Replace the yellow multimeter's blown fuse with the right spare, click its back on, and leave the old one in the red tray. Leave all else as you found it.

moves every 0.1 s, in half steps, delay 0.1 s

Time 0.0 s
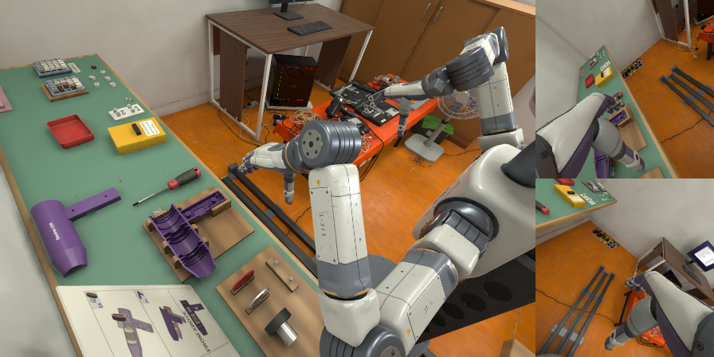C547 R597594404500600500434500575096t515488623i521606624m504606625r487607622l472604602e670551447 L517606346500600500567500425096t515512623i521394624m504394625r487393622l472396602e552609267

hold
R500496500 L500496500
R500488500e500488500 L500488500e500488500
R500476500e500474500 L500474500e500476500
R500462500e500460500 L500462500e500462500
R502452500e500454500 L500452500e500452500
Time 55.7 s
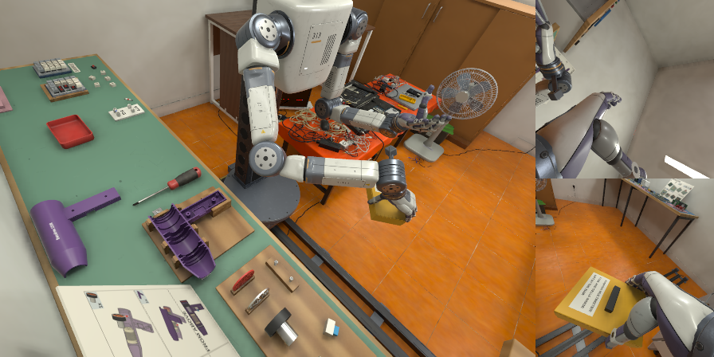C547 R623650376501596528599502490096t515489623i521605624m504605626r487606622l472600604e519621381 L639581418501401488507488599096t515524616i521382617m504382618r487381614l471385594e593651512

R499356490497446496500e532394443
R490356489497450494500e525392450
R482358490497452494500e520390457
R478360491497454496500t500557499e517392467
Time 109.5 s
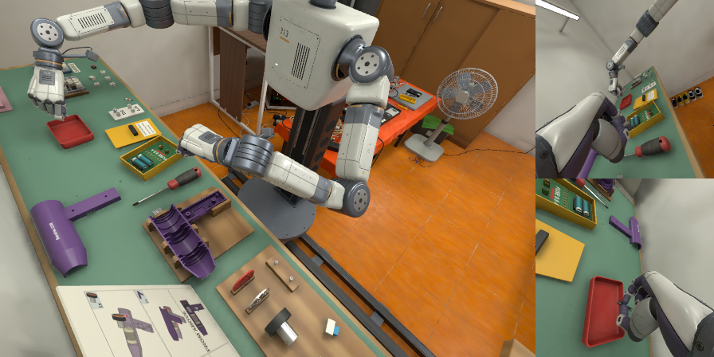C547 R362633415480598498528504404000t518538607i520552609m506545562r490543556l478542551e420572494 L469615373459587528572550451000t521456581i518452624m506456574r490459566l478461560e573627359

hold
hold
hold
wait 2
R502498500
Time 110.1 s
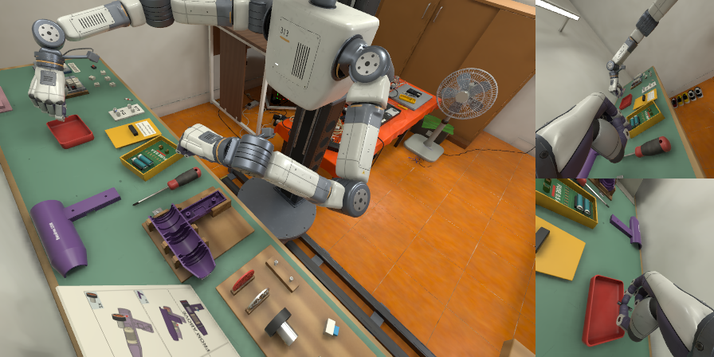C547 R362633416479598498528504404000t518538607i520552609m506545562r490543556l478542551e420571494 L469615373459587528572550451000t521456581i518452624m506456574r490459566l478461560e573627359

hold
R502498502
hold
hold
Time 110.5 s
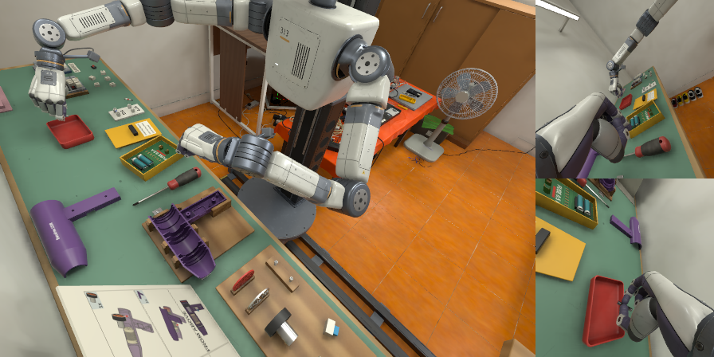C547 R362632416479598498528504404000t518538607i520552609m506545562r490543556l478542551e420571495 L469615373459587528572550451000t521456581i518452624m506456574r490459566l478461560e573627359

hold
R502516498500496500500
R502534498500494498500
R501552496502492498500
R501554496502492500500
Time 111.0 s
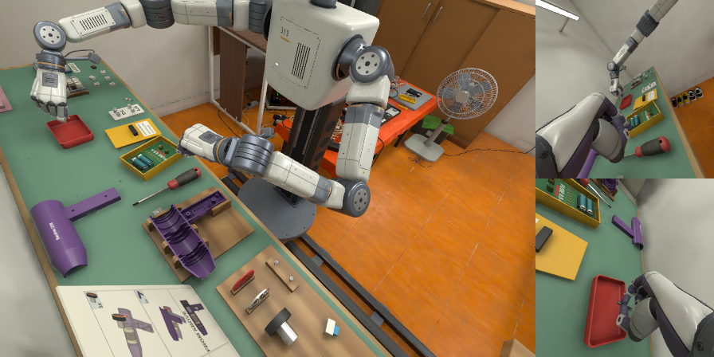C547 R362635416479598497530504405000t518538607i520552609m506545562r490543556l478542551e420572494 L469615373459587528572550451000t521456581i518452624m506456574r490459566l478461560e573627359

R503548495
R502540500500496500500 L500500500
R500532500t501512492i501490494
R500526500500498500500t501510494i501492495
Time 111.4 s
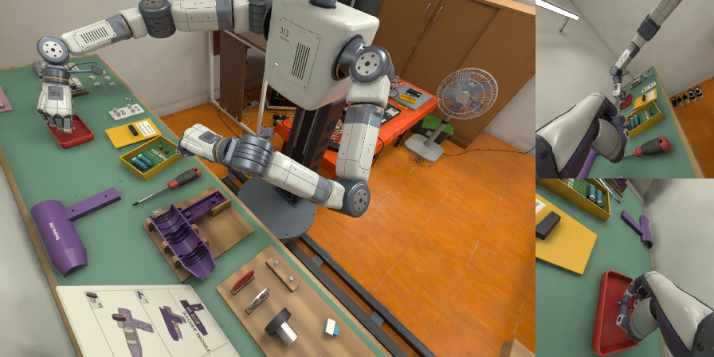C547 R363644415479598497534504406000t518538607i520552609m506545562r490543556l478542551e421578490 L469615373459587528572550451000t521456581i518452624m506456574r490459566l478461560e573627359

Rt500503498i500497498
R500506500t500499500i500501500
Rt500496500i499503500
Rt500494500i499505500
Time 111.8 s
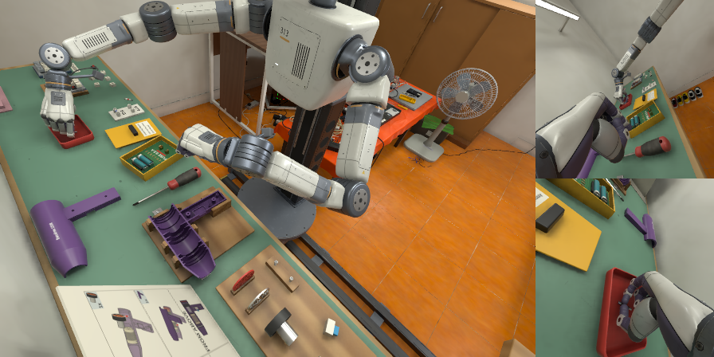C547 R363648415480598497534504406000t518537606i520553609m506545562r490543556l478542551e421580488 L469615373459587528572550451000t521456581i518452624m506456574r490459566l478461560e573627359

Rt500494500i498509499m500499505r500498503l501498502
Rt500498500i498509499m500498507r501497504l501497503
Rm500499508r500499505l501498505
Ri500501500m500500506r500499503l500499504
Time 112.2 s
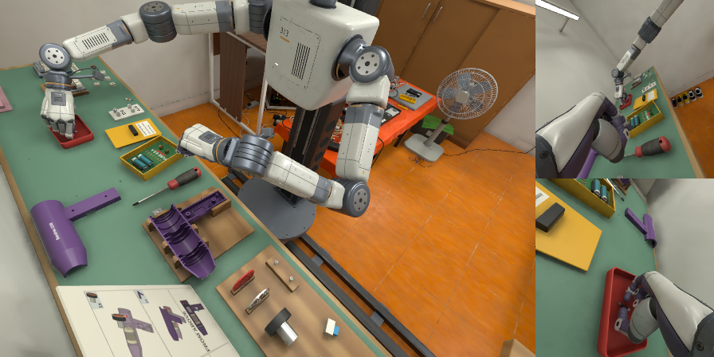C547 R363648415480598497534504406007t518531606i518561608m506544567r490541558l479540553e421580488 L469615373459587528572550451000t521456581i518452624m506456574r490459566l478461560e573627359

Ri500498500m500500505r500500502
Rr500500502l500500502
Rr500500502
Rr500500502l501500502
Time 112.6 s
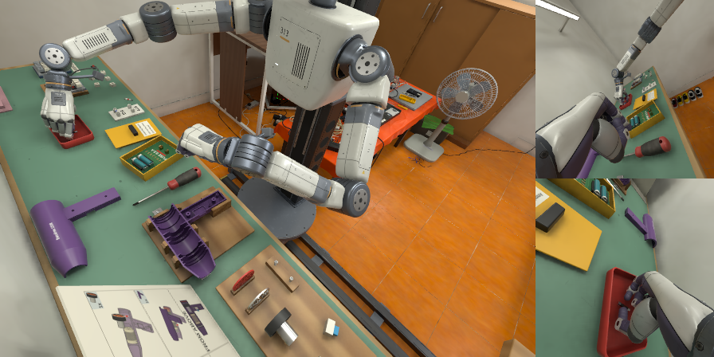C547 R363648415479598497534504406006t518532606i518562608m506543574r490541562l478539557e421580488 L469615373459587528572550451000t521456581i518452624m506456574r490459566l478461560e573627359

Rr500500502
R500494500r500500502l500500502
R500486500r500500502
R500470500t500499500i500501500
R500454500500504498500
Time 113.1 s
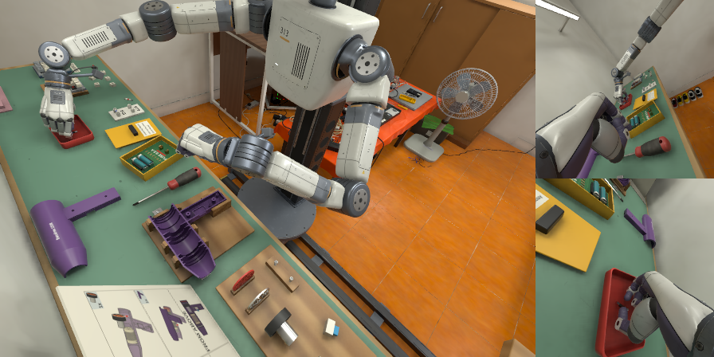C547 R363646415479598497534504406005t518532606i518561608m506543574r490540566l478539560e421580488 L469615373459587528572550451000t521456581i518452624m506456574r490459566l478461560e573627359

R501432508499508496500e492458531
R507414521499512494500e492440554
R517420548499518494500e493442590
R528446581499524492500
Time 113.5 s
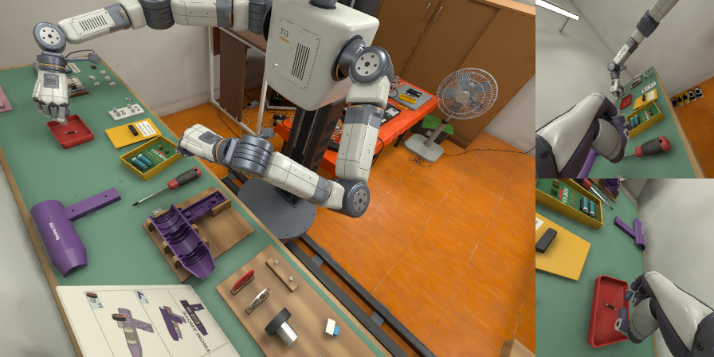C547 R363635416481598498530504405007t518532606i518562608m506543574r490540566l478539560e420572494 L469615373459587528572550451000t521456581i518452624m506456574r490459566l478461560e573627359

R538476608499526490500
R541494617498526488500
R543498615498526488500
R545500615498526488500e540490623 Le500502500
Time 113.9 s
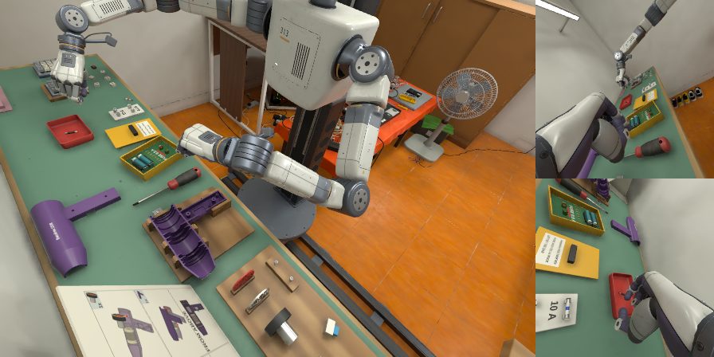C547 R370628437487599500512501401007t518532606i518562608m506543574r490540566l478539560e421566519 L469615374459587528572550451000t521456581i518452624m506456574r490459566l478461560e573627359

R543500615499526490500e550492618
R543500617499526490500e557498613
R541506615499526490500
R540516609498526488500
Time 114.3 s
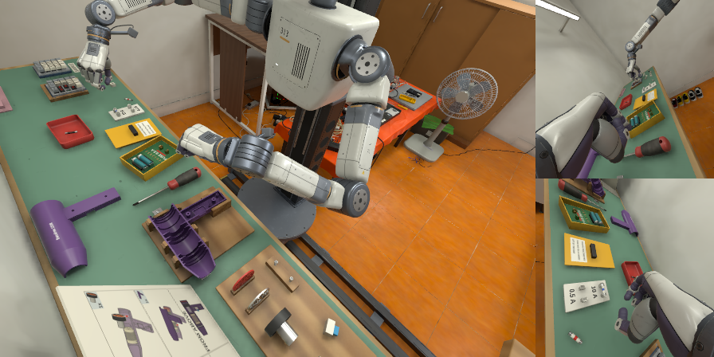C547 R379628459493600500495500400007t518532606i518562608m506543574r490540566l478539560e430565542 L469615373459587528572550451000t521456581i518452624m506456574r490459566l478461560e573627359

R530532584501524490500
R517546548501518492500
R504544516501510496500
R498528500500504498500
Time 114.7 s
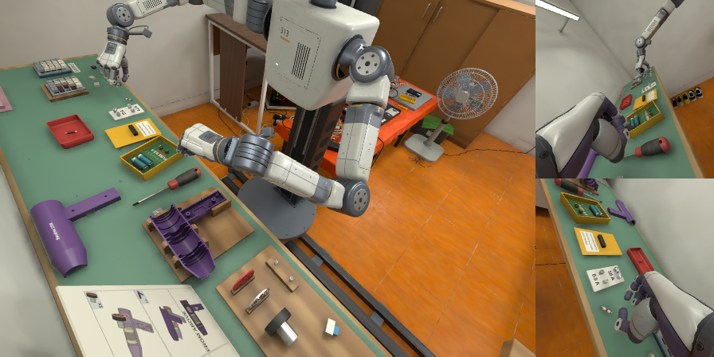C547 R384634474499600500480500402007t518532606i518562608m506543574r490540566l478539560e440567556 L469615374459587528572550451000t521456581i518452624m506456574r490459566l478461560e573627359

hold
R500500500
hold
R502502500
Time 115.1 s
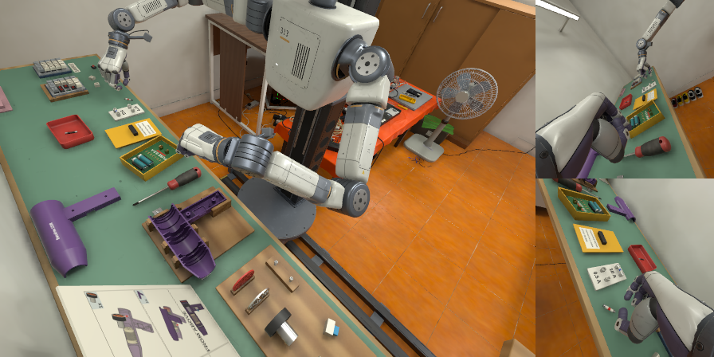C547 R384636473500600500480500402007t518532606i518562608m506543574r490540566l478539560e439567556 L469615374459587528572550451000t521456581i518452624m506456574r490459566l478461560e573627359

R504518499
R506538499
R508550499
R508550499
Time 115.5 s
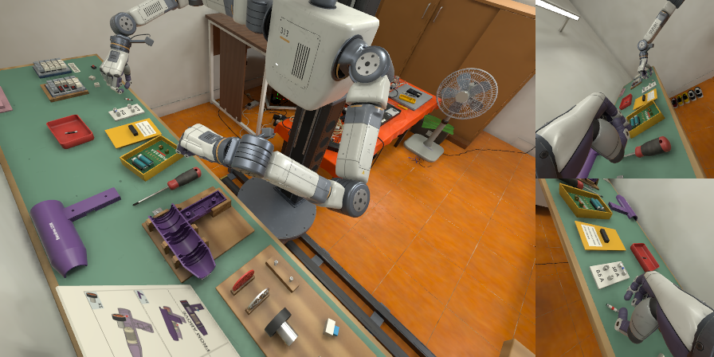C547 R385641473500600500480500402007t518532606i518562608m506543574r490540566l478539560e439568555 L469615373459587528572550451000t521456581i518452624m506456574r490459566l478461560e573627359

R506542499
R504532499
R502522500
R502518500
